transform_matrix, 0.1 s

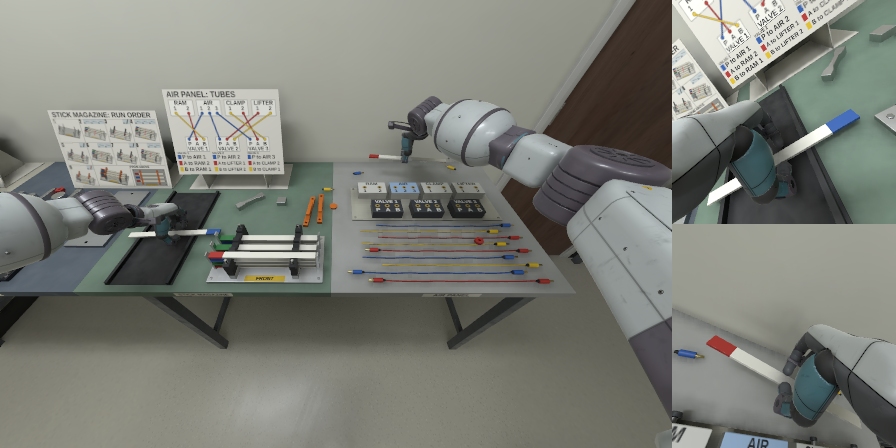R 1021 -282 926, 0 -1 -100, 98 -21 0, 6, tips 24 39 133, 27 74 136, 9 56 79. L 697 542 831, 0 0 -100, -100 -5 0, 15, tips 25 -33 133, 26 -83 135, 9 -55 92. Base. Head 0 48. Camera 198 0 1434, 67 0 -74, 0 -100 0
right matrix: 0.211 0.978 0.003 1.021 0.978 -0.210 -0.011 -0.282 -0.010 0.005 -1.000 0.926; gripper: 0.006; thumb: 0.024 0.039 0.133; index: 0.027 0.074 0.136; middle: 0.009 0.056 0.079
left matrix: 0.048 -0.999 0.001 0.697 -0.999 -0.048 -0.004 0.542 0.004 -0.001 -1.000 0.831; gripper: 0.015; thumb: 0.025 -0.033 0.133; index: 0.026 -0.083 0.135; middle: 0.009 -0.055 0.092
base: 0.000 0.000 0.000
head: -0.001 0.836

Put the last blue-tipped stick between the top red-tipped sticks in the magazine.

right matrix: 0.193 0.981 -0.006 0.988 0.981 -0.193 -0.002 -0.237 -0.004 -0.005 -1.000 0.954; gripper: 0.000; thumb: 0.025 0.046 0.131; index: 0.028 0.067 0.132
left matrix: 0.049 -0.999 0.002 0.697 -0.999 -0.049 -0.004 0.542 0.004 -0.002 -1.000 0.831; gripper: 0.016
head: 0.000 0.835
